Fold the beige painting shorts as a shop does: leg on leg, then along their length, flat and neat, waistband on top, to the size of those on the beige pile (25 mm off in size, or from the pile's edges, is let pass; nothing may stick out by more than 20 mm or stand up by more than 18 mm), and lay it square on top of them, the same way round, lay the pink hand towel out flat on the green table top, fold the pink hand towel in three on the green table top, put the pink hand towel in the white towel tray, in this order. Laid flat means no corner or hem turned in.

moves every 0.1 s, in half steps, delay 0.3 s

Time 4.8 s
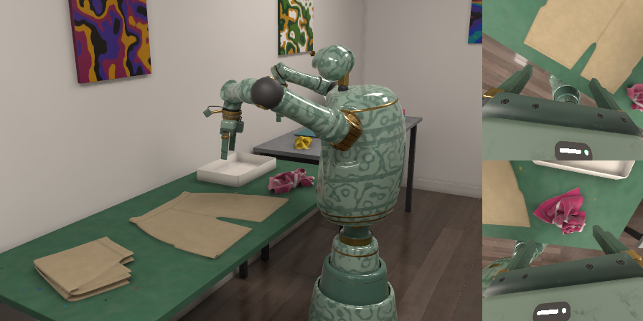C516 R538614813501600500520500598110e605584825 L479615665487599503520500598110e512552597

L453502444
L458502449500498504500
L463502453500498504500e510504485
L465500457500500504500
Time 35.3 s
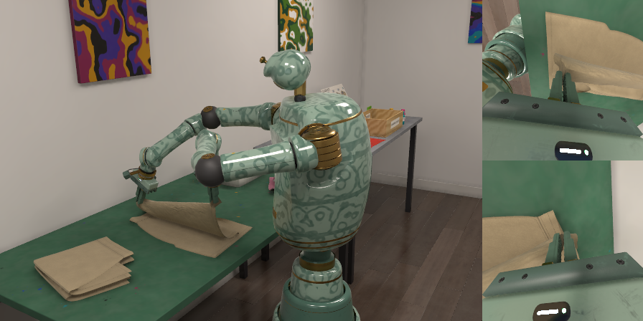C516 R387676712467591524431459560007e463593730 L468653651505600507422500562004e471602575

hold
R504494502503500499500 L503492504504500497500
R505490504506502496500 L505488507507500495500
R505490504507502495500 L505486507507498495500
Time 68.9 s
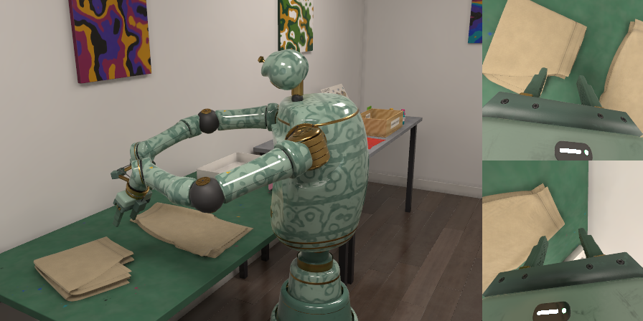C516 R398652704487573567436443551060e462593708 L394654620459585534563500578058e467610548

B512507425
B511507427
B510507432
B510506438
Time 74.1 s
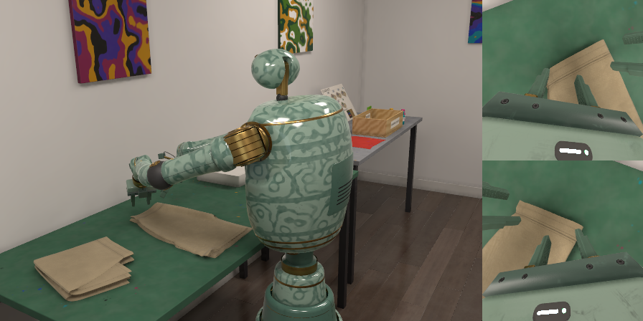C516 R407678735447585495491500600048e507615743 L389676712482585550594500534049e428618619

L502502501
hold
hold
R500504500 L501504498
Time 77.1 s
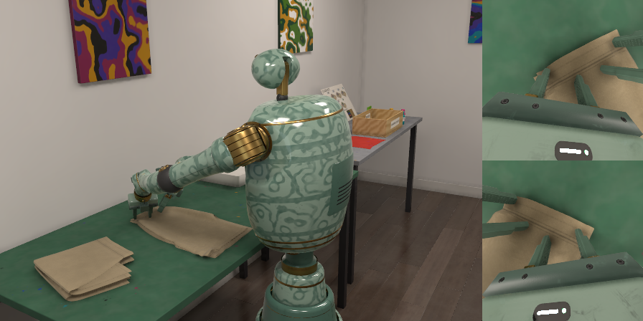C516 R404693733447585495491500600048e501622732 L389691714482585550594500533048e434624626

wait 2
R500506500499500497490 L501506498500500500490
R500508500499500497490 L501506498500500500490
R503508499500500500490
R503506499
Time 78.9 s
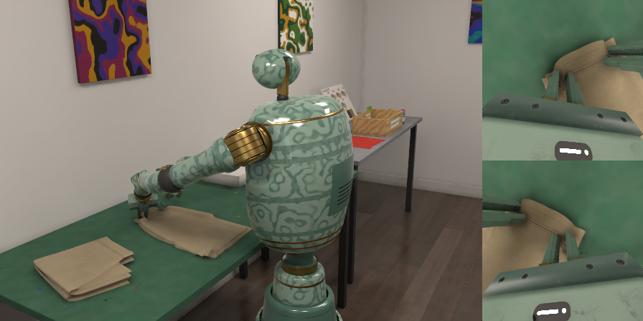C516 R404693733447584495491500600014e501622732 L390691714483585551594500533015e435624626

hold
hold
R503510504
hold
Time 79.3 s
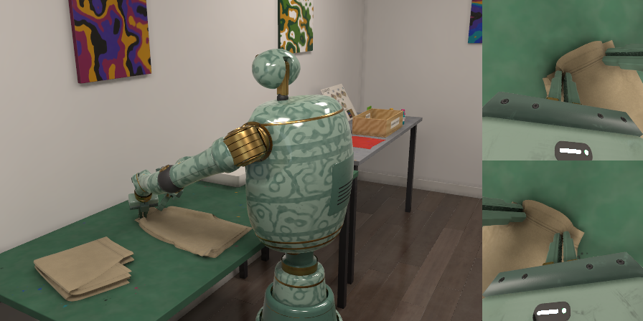C516 R404693732446584495490500600006e501622732 L390691714483584551594500533007e435624626

hold
hold
R503508504
hold
hold
R503510504
hold
hold
R503508504 L497510496
hold
R503510504 L498508495
hold
L497508496
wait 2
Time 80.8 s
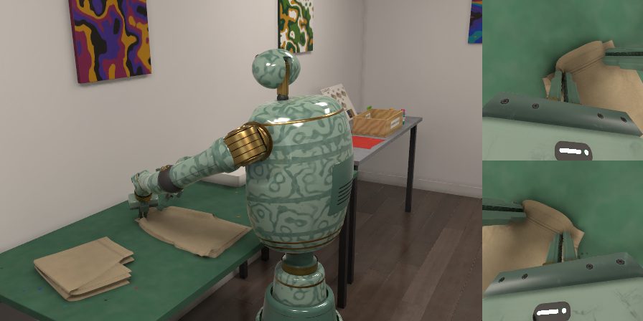C516 R404693732446584495490500600006e501623732 L390691714483584551594500533006e435624626

hold
R503508504
hold
hold
R503510504
hold
hold
hold
R503508504
hold
R503510504
hold
hold
hold
R503508504
hold
R503510504
hold
hold
hold
hold
R503508504
hold
hold
R503510504
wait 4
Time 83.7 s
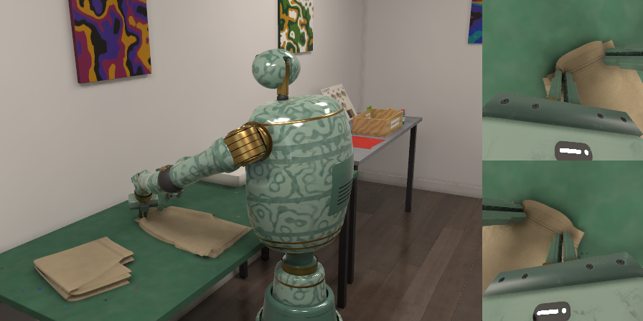C516 R404693732446584495490500600006e501623732 L390691714483584551594500533006e435624626

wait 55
R505502503 L500502496
R507494499 L502494492
R509486500 L504486491
R512476497501500498495 L507476490
R515468492502500501500 L511468490
R516464490 L516466490501500503495
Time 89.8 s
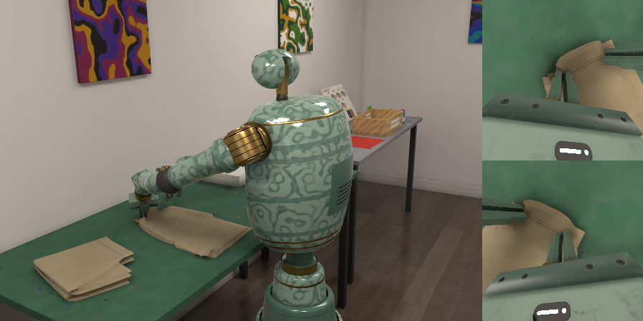C516 R405692732447585495490500600004e502622733 L390690714483585551594500533006e434624624

R513472491501500503500 L515474492
L507488495502500501500
hold
hold
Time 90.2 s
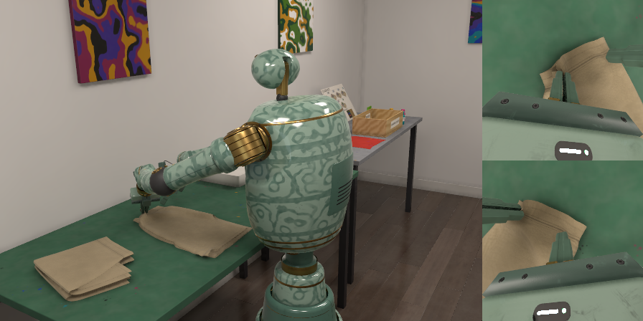C516 R408685731446584496491499600000e506620740 L393683711481584551594501533004e430623618

hold
R505494503500494500513 L495504502
R508490506501486498537 L488510503
R510486511499478497500 L481516507
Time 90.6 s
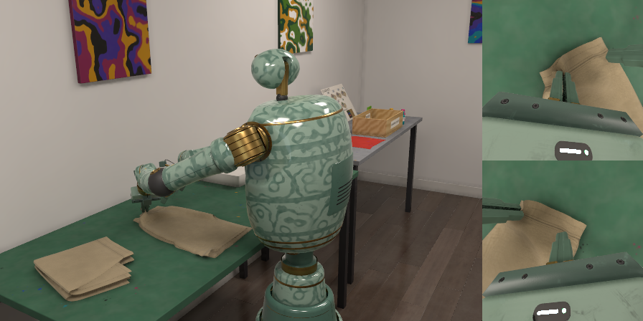C516 R408685730446584496491499600000e507619741 L393682711481584551594501533004e429623616

R512482512499474497513 L478518509501500498500
R511484510501476498500 L480516510
R507490508501482498500 L486510506500500500500
R505496504499490497500 L492506503
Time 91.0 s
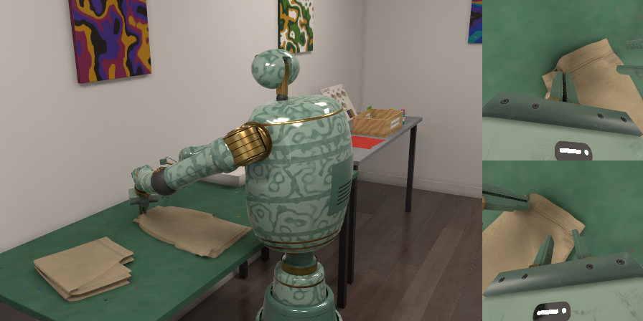C516 R410682732448585489478499598049e508619743 L390685712482584551594500533004e431623619

hold
R501498498
hold
hold
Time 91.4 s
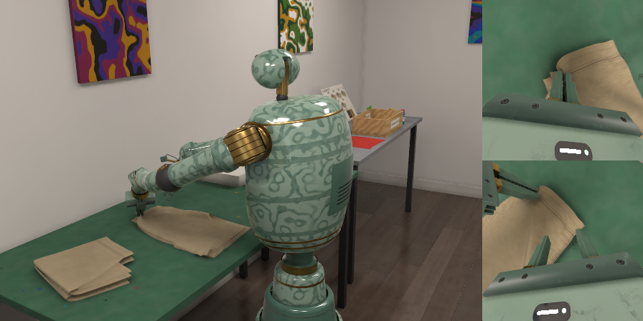C516 R411680734451585483467500594050e509618744 L387688714483584551595500533004e433623625

L501500498500500500536
hold
hold
hold
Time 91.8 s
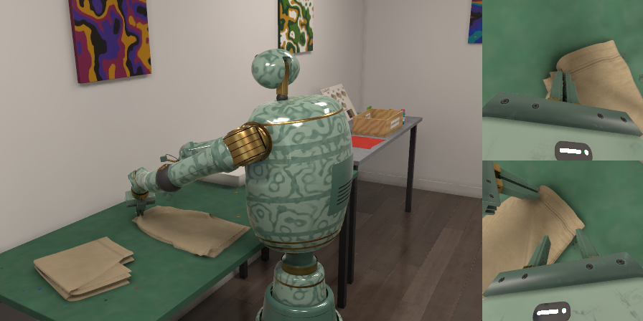C516 R411680734451585483467500595050e509618744 L387688714482584551594500533005e434623625

hold
L500498500
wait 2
R501500498500496500503 L503488499500502500505
R500500496500490500507 L505478498498506499512
R499498493503486499500 L505472498498510499500
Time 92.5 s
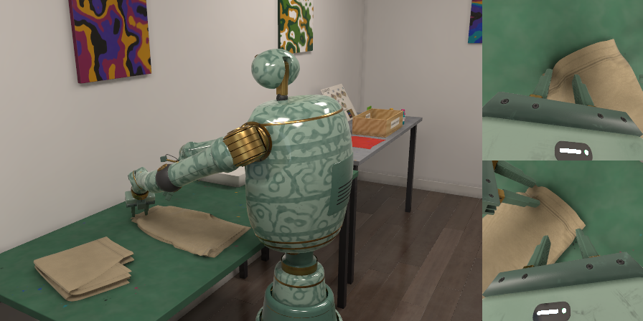C516 R411680734451585483467500595050e509618744 L387688714483584551594500533040e434623625

R498498490503484499505 L507470499498512499507
R499498493500486500500 L509476495498516499500
R501500494501488498505 L512484494498520499505
R500500496501490498500 L513488495498524499500
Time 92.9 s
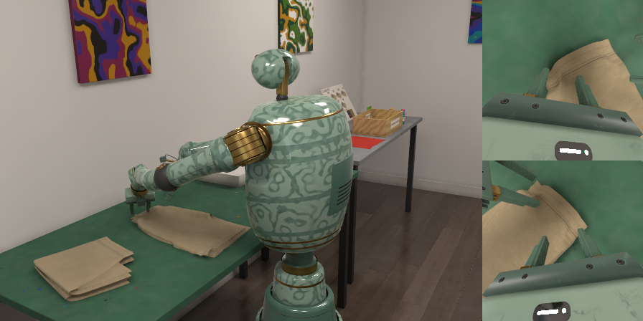C516 R411680733453586480461500592057e508618743 L388684713485585551596500529052e432622624

R499498497500492500504 L512490494497526501506
R500498496500494500500 L512492493497526501500
R500500496500494500500 L514494494498526499503
R499500497500494500500 L510496494498522499500
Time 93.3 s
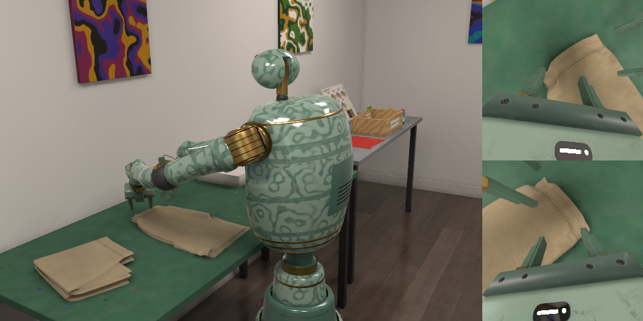C516 R411681732455586476452500588067e506618740 L390680712493585552599500514064e431620622

R501500498501496498504 L509498495498518499500
L509498495498514499500
R501498498500498500500 L507498495498510499500
hold
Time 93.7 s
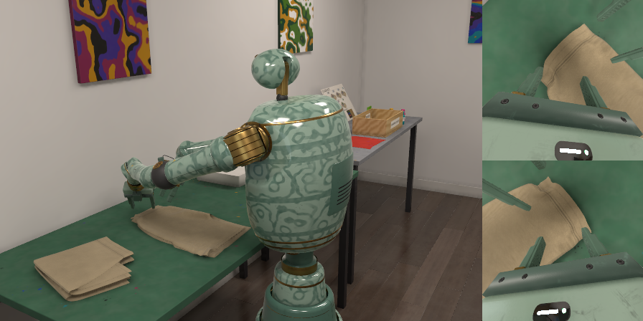C516 R410681731457586474448500585071e504618739 L392679711502586551600500495073e431620623

L501498498500502500503
hold
hold
hold
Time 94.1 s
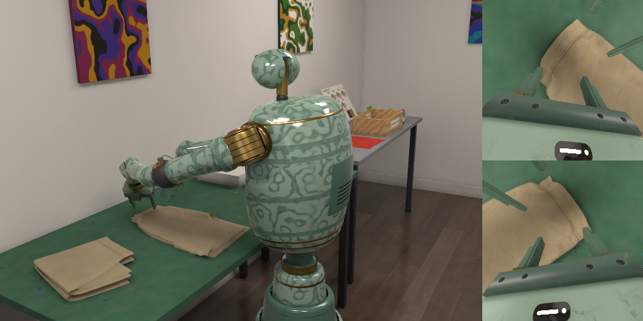C516 R410681731458587473447500585075e504618739 L393678710507587550599500487073e431619624

hold
R500506500 L502506501
R499514497 L502516501
R497522496 L500524500
R497528496 L500528500
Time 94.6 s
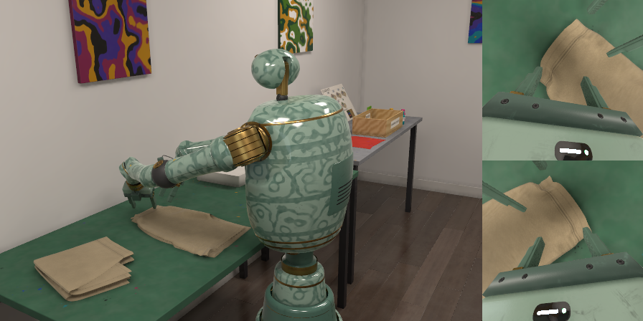C516 R410681731458587473447500585075e504618739 L393679710507587550599500487076e431619624

R498532495500498500500 L503530499
R498530495 L503530499
R500524496 L500526500
R499516497 L499516502
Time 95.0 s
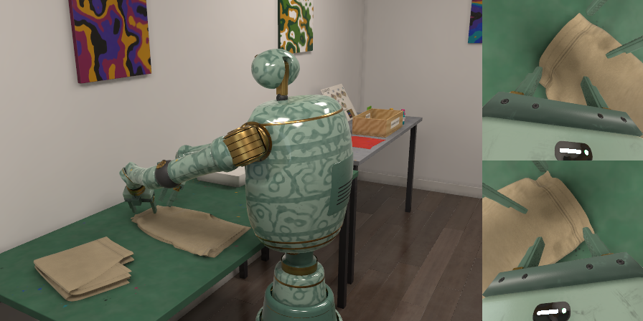C516 R410686730458587473446500584075e502620735 L393684710507587550599500487076e433620627

R501508498 L502506501
L501502498
hold
hold
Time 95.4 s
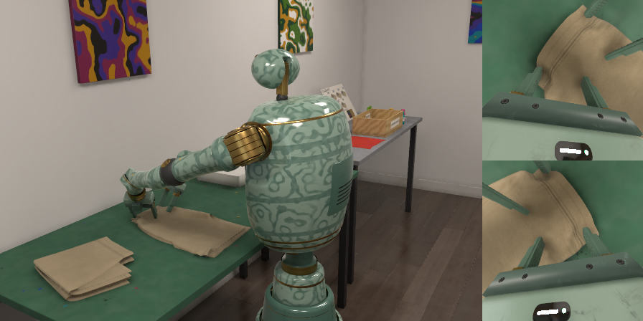C516 R409691729458587473446500584075e500622731 L394689711507587550599500487076e436620632

R500500500
R500502500 L502502501
R500506500 L500506500
R500508500 L500508500
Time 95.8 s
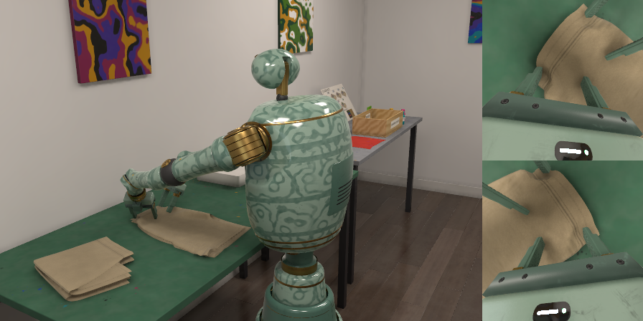C516 R409691729458587473446500584075e500622731 L393690710507587549599500487076e436620632

R501508498 L502508501500500500497
R501508498 L501508498
R500508500 L501508498
L503508499
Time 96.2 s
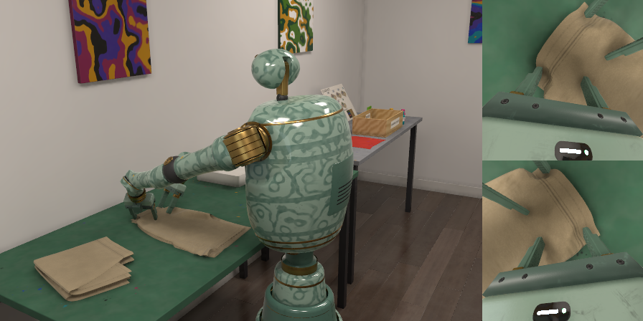C516 R409693729458587473446500584075e499622729 L393691711507587550599500487076e438619635

hold
R503508499
L504508497498500499503
hold
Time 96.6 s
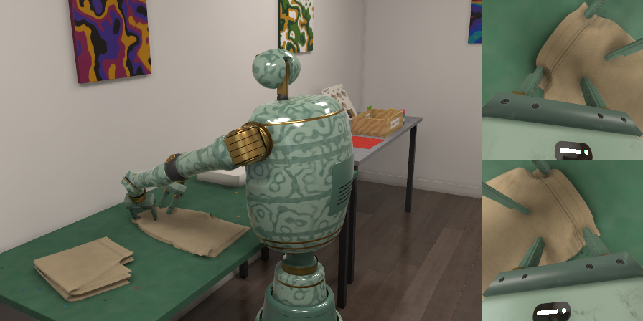C516 R409693729457586473446499584075e499622729 L393691711506586550599501487073e440618637

L502508496498500499497
hold
hold
hold
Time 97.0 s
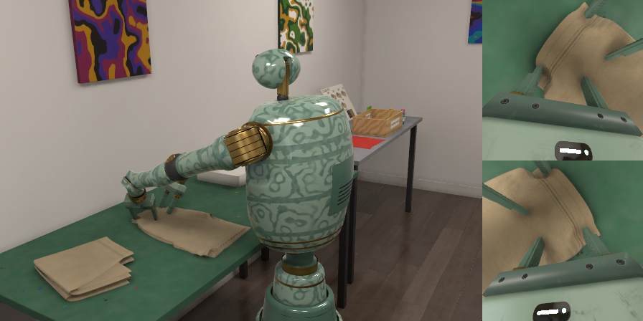C516 R409693729457586473446499584075e499622729 L394691711506587550599501487076e440618637

R503508499499500497490 L504508497499500497493
R504508495499500497490 L508510497
R506508492499500497490 L511510496498500499492
R507508490 L515510496
R508508488498500499493 L516510494499500497491
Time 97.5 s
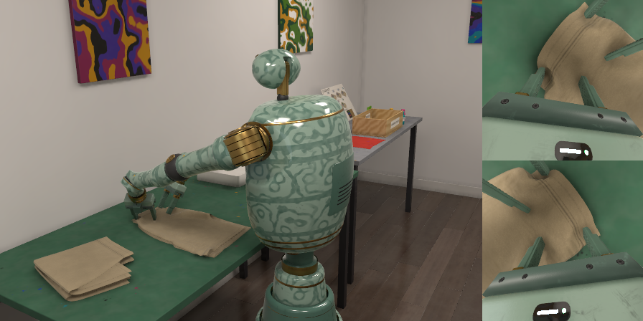C516 R409693729457586473446499584068e499622729 L394691711506586550599501487066e439618637

R510510489 L513510495
R509510491499500497490 L513510495498500499492
R509508491499500497490 L513510495
R507510490499498497493 L513510495499500497492
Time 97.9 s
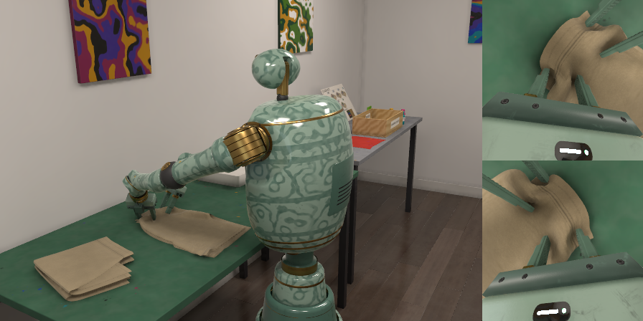C516 R410693728457586474446499584051e501623731 L395691711506586550599501487050e436623630

R507510490 L515510496
R510510489499500497490 L515510496497500496490
R510510489499500497490 L513510495496500498490
R509510491499500497493 L512510497498502499493
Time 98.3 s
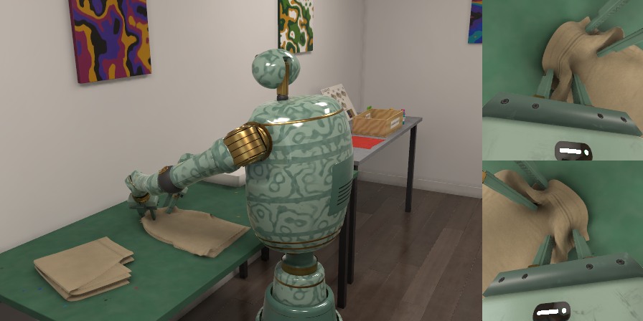C516 R411693726457586474446499584035e503624733 L397691710505586550599501487035e435625626

R507510490 L512510497
R508510488499500497490 L513512495499500497490
R511510487499500497490 L515510496498500499490
R510510489499498497494 L513512495498500499494
